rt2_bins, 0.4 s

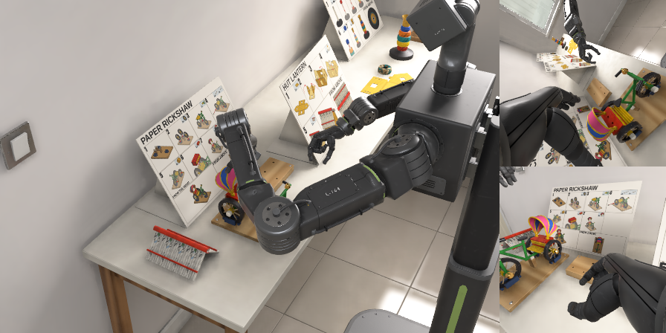R 399 -131 888, -8 66 -74, 99 11 0, 18, tips 13 18 104, 13 61 105, 5 37 62, -8 34 56, -18 33 49. L 502 170 1044, 31 2 -95, 5 100 4, 81, tips 13 19 99, 17 -96 101, 3 -98 101, -11 -98 98, -24 -95 80. Base. Camera -133 1268 1984, 39 -70 -60, -88 -48 0

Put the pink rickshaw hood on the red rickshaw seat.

1 128 128 128 128 128 128 198 128 128 128 128 128 128 128 128 128 128 128 128 128 128 128 128 128 128 128 128 128 0 128 128 128 128 128 128 128 128 128 128 128 128 128 128 128 128 128 128
